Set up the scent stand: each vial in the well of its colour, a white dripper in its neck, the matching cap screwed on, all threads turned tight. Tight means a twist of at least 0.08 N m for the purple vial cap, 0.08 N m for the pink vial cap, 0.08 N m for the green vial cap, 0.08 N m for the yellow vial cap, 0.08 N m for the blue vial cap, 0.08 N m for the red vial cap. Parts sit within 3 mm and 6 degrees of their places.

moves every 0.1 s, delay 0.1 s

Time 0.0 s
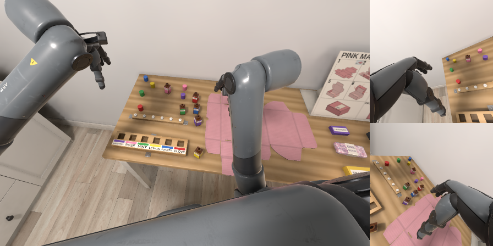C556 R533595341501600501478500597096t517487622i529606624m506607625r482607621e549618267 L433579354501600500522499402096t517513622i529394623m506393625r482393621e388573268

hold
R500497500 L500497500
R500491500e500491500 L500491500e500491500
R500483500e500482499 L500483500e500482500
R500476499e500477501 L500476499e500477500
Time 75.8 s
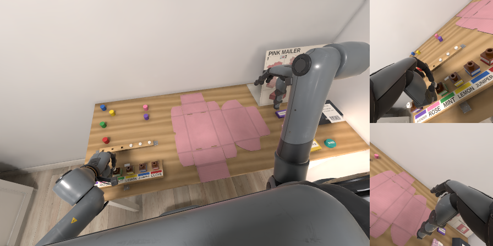C556 R571595349501600500478500597096t517487622i529606623m506607625r482607621e571615271 L426653300500600500519500402002t517469608i525445610m506455564r487458557e398592193

L499503500
L500504500
L500505500
L500505500
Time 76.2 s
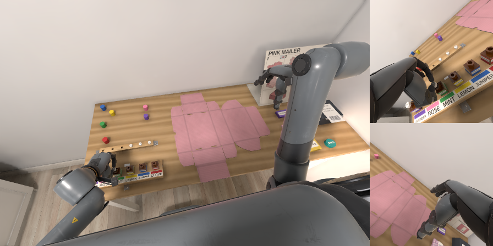C556 R571595349501600500478500597096t517487622i529606623m506607625r482607621e571615271 L426655300500600500519500402002t517469608i525445610m506455564r487458557e398592193

L500504500
L500504500
L500503500
L500502500
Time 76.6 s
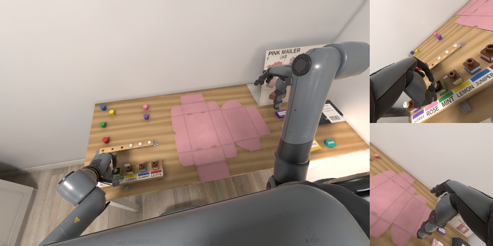C556 R571595349501600500478500597096t517487622i529606623m506607625r482607621e571615271 L426656300500600500519500402002t517469608i525445610m506455564r487458557e398593193

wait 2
Lt501496498i500504498r500499500
Lt500499499i500501499r500499500
Lt500501500i500499500r500501500
L500499501t500502500i500498500r500501500
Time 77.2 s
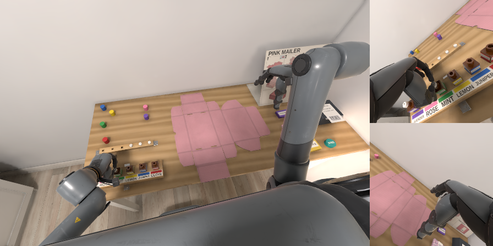C556 R571595349501600500478500597096t517487622i529606623m506607625r482607621e571615271 L426657300500600500519500402003t517469608i525445610m506455564r486457556e399593193

L501492504t500502500i500497500
L501485512t500505500i501492500m500501503r500501503
L503489532t500507500i501490500m500501507r500501505e494512532
L505498552t500505500m500502507r500500507e498523551
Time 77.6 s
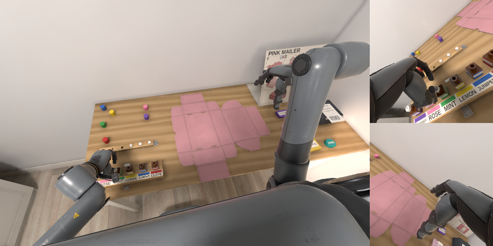C556 R571594350501600500478500597096t517487622i529606623m506607625r482607621e571615271 L426653304500600500519500402008t517472608i525439609m506456565r487459558e398594195

L506510562t500501500m500500506r500501506e505527559
L507519560m500499505r500501505e511524555
L506523545i500500499e512517541
L504523527r500500502
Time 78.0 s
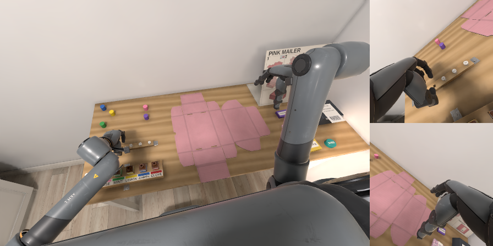C556 R571595349501600500478500597096t517487622i529606623m506607625r482607621e571615270 L428657326500600499519499402014t517475608i526433610m506457572r487460565e399604218

L501515511m500500501
L500505503
hold
hold
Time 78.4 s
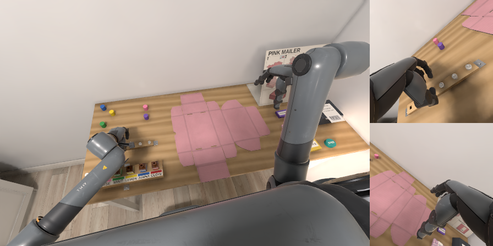C556 R571594350501600500478500597096t517487622i529606623m506607625r482607621e571615271 L429663334500600499519500402014t517475608i526433609m506456575r487460567e402607226

L504508500
L507515501501500499500t500497499i500502500
L507518501t500495499i499505500
L505516501500500500500t500495500
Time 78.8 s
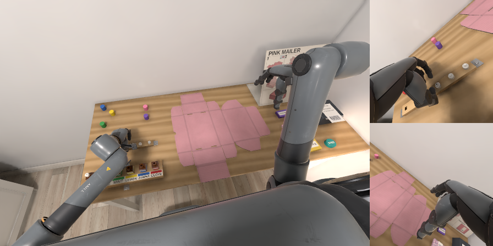C556 R571594349501600500478500597096t517487622i529606623m506607625r482607621e571615271 L431667334501600500519500402012t517473608i526434609m506456575r487460567e404608226

L502510500i499505500
L501503500i499505500
Lt500499500
Lt500498500i499505500
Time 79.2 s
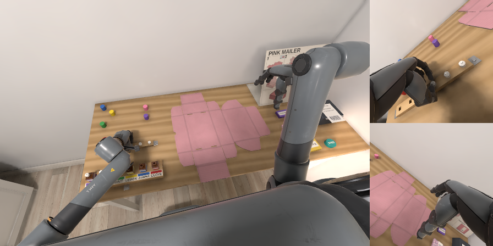C556 R571594349501600500478500597096t517487622i529606623m506607625r482607621e571615271 L432671334501600500519500402005t517469608i525440609m506456575r487460567e406609226

Lt500497500i499505500
Lt500496500i499505500
Lt501499499i500501499
Lt501496497i500502497m500500498r500500498
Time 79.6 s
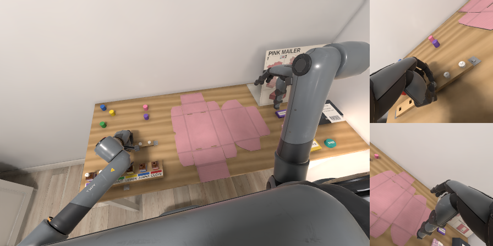C556 R571594350501600500478500597096t517487622i529606623m506607625r482607621e571615271 L432671334501600500519500402002t517468609i525444610m506456575r487460567e406609226

Li500503497m500500497r500500497
Lt501494498i500505498
Lm500500497r500500497
Lm500500497r500500497
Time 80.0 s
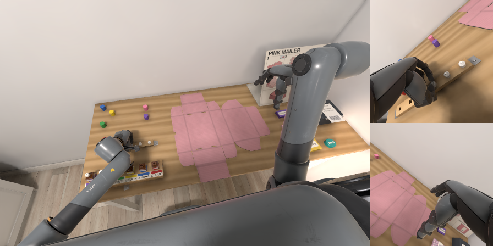C556 R571594349501600500478500597096t517487622i529606623m506607625r482607621e571615271 L432671334501600500519500402002t517468608i525444609m506456572r487460564e406609226

L500500500m500500497
L500496500m500500497r500500497
L500489499
L500479497m500500497r500500497
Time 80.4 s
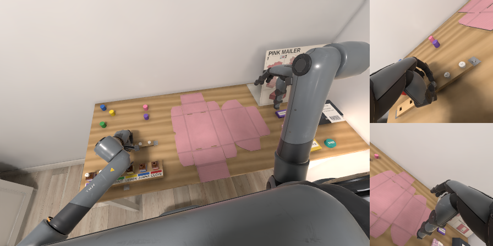C556 R571594349501600500478500597096t517487622i529606623m506607625r482607621e571615271 L432669334501600500519500402002t517468608i525444609m506456568r487460560e406609226

L501471491
L506465475e489491480
L510465458m500500497r500499499e489488466
L512474446e493486455
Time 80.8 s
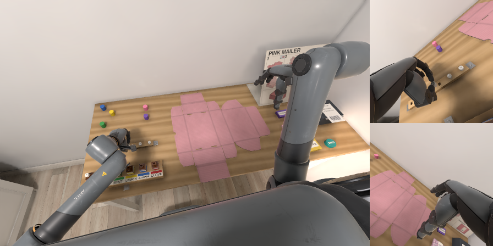C556 R571594349501600500478500597096t517487622i529606623m506607625r482607621e571615271 L434657326501600500519500402002t517468608i525444609m506456566r487460558e402606221

L513485441e498485450
L511498451m500499499r500499499e502487457
L508507466e504490470
L504508483e503495485
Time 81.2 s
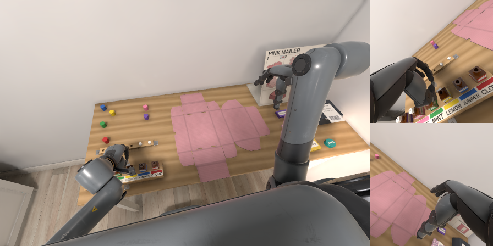C556 R571594350501600500478500597096t517487622i529606623m506607625r482607621e571615271 L439652305500600501519500402002t517468608i525444609m506455563r487458557e401601203

Le501498495
hold
hold
L500500499
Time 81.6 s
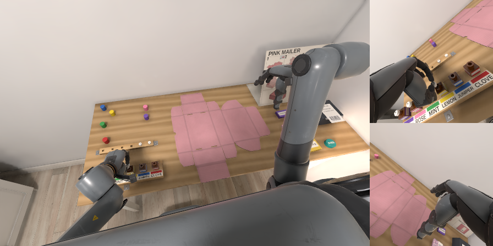C556 R571595349501600500478500597096t517487622i529606623m506607625r482607621e571615270 L439653302501600500519500402002t517468608i525444609m506455563r487458557e402599198

L500501499500500501500
L499502500
L500504501500500501500
L500505501
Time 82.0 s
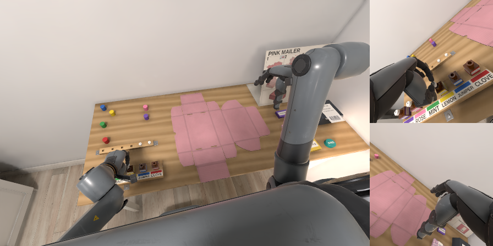C556 R571595350501600500478500597096t517487622i529606623m506607625r482607621e571615271 L439654302500600500519500402002t517468608i525444609m506455563r487458557e402599198

L500505500
L500504499
L500504499
L500504500
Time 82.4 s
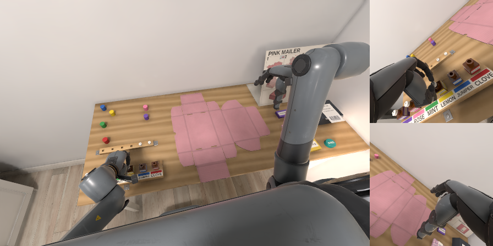C556 R571595349501600500478500597096t517487622i529606623m506607625r482607621e571615271 L439656302499600500519500402002t517468608i525444609m506455563r487458557e403600198

hold
hold
hold
Lt501497499i500503498
Lt500501500i500501500
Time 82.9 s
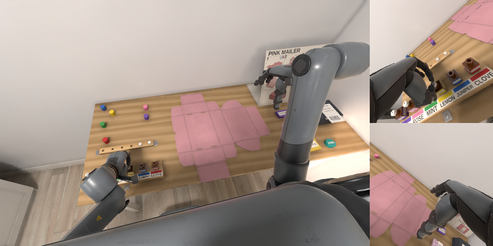C556 R571595349501600500478500597096t517487622i529606623m506607625r482607621e571615271 L439657302499600500519500402002t517468608i525444609m506455563r487458557e403600198

Li500499500
L500499501t500502500i500498500
L500492504t500503500i500496500
L501486512t500506500i501492500m500501504r500501504
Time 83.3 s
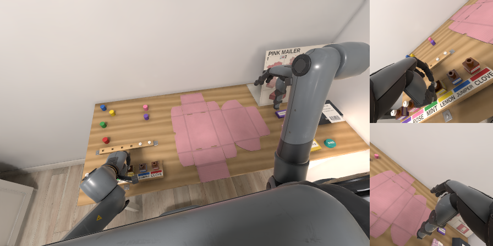C556 R571595349501600500478500597096t517487622i529606623m506607625r482607621e571615271 L439657302499600500519500402004t517469608i525443609m506455563r487458557e403600198

L501489532t500507501i501491500m500502507r500502506
L501498552500500499500t500504500m500501508r500501508e502519550
L502509561t500501499m500500507e506519557
L502518560m500499505r500500504e510516554
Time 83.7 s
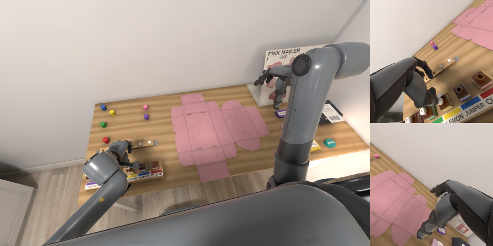C556 R571594350501600501478500597096t517487622i529606623m506607625r482607621e571615271 L440653315500600500519500402014t517475609i526434609m506457569r487460562e403605211

L502524544500500499500e511511540
L502524527m500500502e510507524
L500515512r500500501e506503510
L500505503
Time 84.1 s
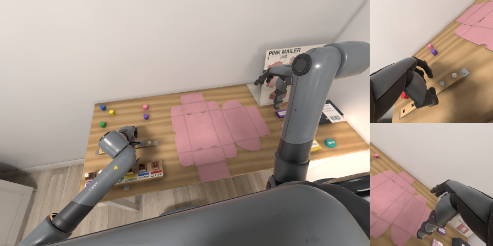C556 R571594349501600500478500597096t517487622i529606623m506607625r482607621e571615271 L440662335501600499519499402014t517475607i526433609m506456574r487460566e407610228

hold
hold
L504507500
L507515501t500497500i500503499
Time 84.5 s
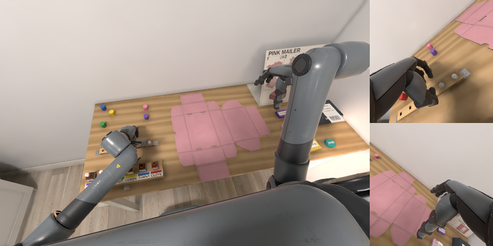C556 R571594350501600500478500597096t517487622i529606623m506607625r482607621e571615271 L440663336501600500519500402014t517475607i526433609m506456575r487460567e408610229

L507518501t500495500i499506499
L505516501
L503510500i499505500
Li499504500
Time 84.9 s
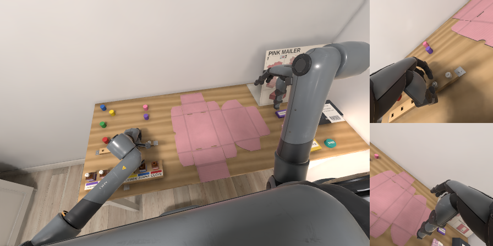C556 R571594349501600500478500597096t517487622i529606623m506607625r482607621e571615271 L443670336501600500519500402008t517471607i525438609m506456575r487460567e411612230

Lt500499500i499504500
Lt500498500i499505500
Lt500497500i499505500
Lt500496500i499505500
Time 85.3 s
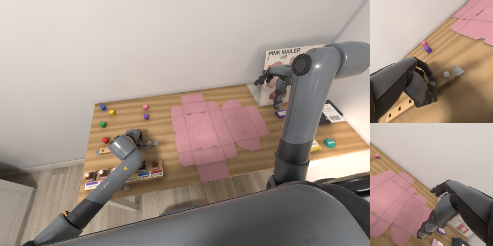C556 R571594350501600500478500597096t517487622i529606623m506607625r482607621e571615271 L443671336501600500519500402003t517469608i525443609m506456575r487460567e411612230

Lt501499499i500501499
L499501500t501497498i500502497m500500497r500500497
hold
Lt501494498i500505498m500500497r500500497
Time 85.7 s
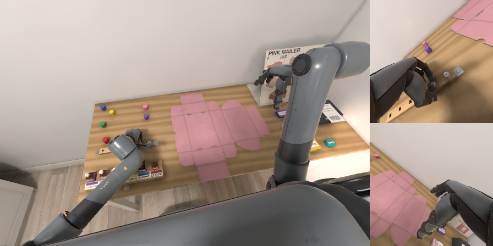C556 R571594350501600500478500597096t517487622i529606623m506607625r482607621e571615271 L443671336501600500519500402002t517469608i525444609m506456574r487460566e411612230

Lm500500497r500500497
Lm500500497r500500497
L500500500m500500497r500500497
L500496500
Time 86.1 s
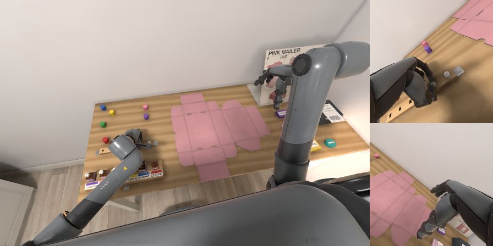C556 R571594350501600500478500597096t517487622i529606623m506607625r482607621e571615271 L443671336501600500519500402002t517469608i525444609m506456570r487460562e411612230

L500490499m500500497r500500497
L501479497
L502471491
L507465476m500500497r500499498e491495483
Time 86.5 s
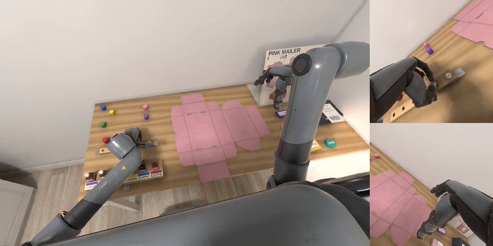C556 R571594349501600500478500597096t517487622i529606623m506607625r482607621e571615271 L443666336501600500519500402002t517468608i525444609m506456567r487460559e410611229

L512465459e491494471
L516474447e495493460
L517485443i500506497m500499499r500499499e499492455
L514498452e502492462
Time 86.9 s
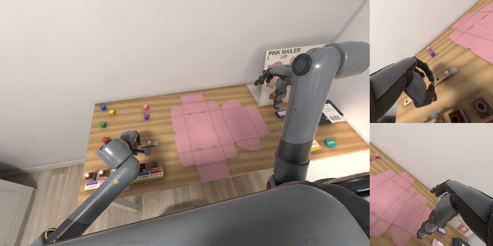C556 R571594349501600500478500597096t517487622i529606623m506607625r482607621e571615271 L448653320501600500519500402002t517468608i525444609m506456564r487459557e407609217

L510507467e502494473
L506507483e502497486
Le501499496
hold
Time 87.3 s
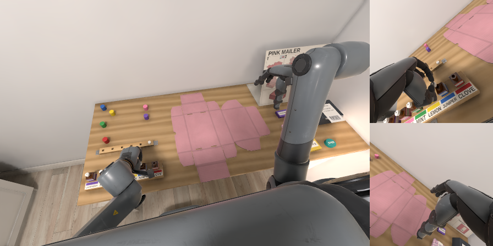C556 R571594350501600500478500597096t517487622i529606623m506607625r482607621e571615271 L452653305501600500519500402003t517469608i525444609m506455563r487458556e408606205

L500501500
hold
L500501500500500501500
L501503500500500502500
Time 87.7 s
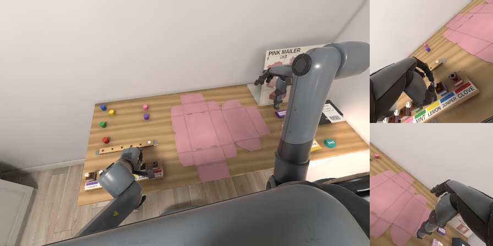C556 R571594350501600500478500597096t517487622i529606623m506607625r482607621e571615271 L453653305501600500519500402003t517469608i525444609m506455563r487458556e408606205

L501504500
L500505500
L499505500
L500505500
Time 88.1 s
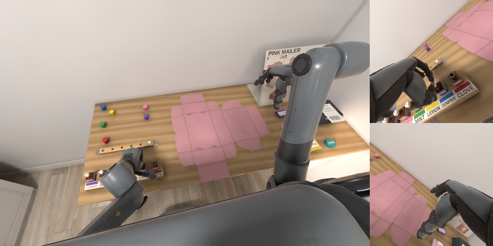C556 R571594349501600500478500597096t517487622i529606623m506607625r482607621e571615271 L453655305499600500519500402003t517469608i525444609m506455563r487458556e408607205

L500504500
L500504500
hold
L500500500
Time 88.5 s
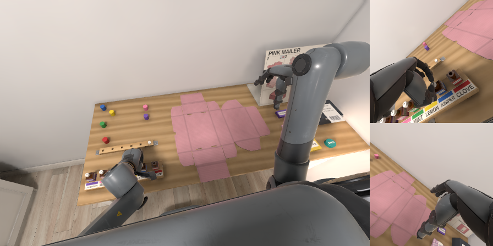C556 R571594349501600500478500597096t517487622i529606623m506607625r482607621e571615271 L453657305499600500519500402003t517469608i525444609m506455563r487458556e409607205

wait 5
Lt501495498i500505497r500499500
L500500500500499500500t501498499i500502499
Lt500501500i500499500r500501500
L500499500r500501500
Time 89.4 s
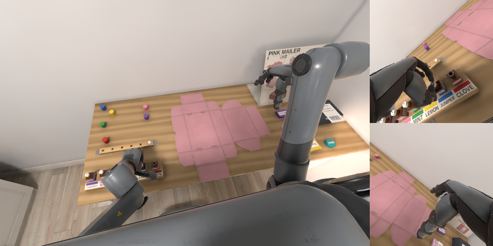C556 R571594349501600500478500597096t517487622i529606623m506607625r482607621e571615271 L453657305499600500519500402003t517469608i525444609m506455563r486457556e409607205

L500492503t500502500i500498500
L499485511t500504500i501493500m500501502r500500502
L499489532500501500500t500508501i501489500m500500506r500501505
L499499551t500505500i501491500m500500506r500501505
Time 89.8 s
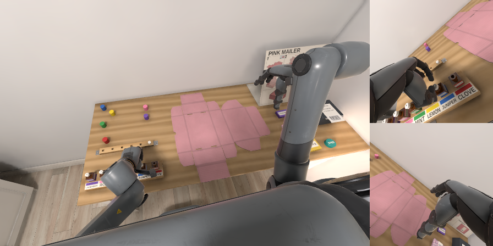C556 R571594350501600500478500597096t517487622i529606623m506607625r482607621e571615271 L452654307499600500520500402006t517471608i525442609m506455564r487458557e409608207

L498510560500500499500t500502500m500500506r500501505
L498518558m500500505r500501505e508507549
L498523543500500499500m500501505r500501505
L498523527
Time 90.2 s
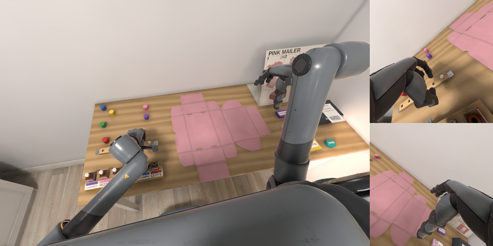C556 R571595349501600500478500597096t517487622i529606623m506607625r482607621e571615270 L452657330500600499519499402014t517475608i526433609m506456571r487460563e412613227

L499515512r500500502
hold
hold
hold
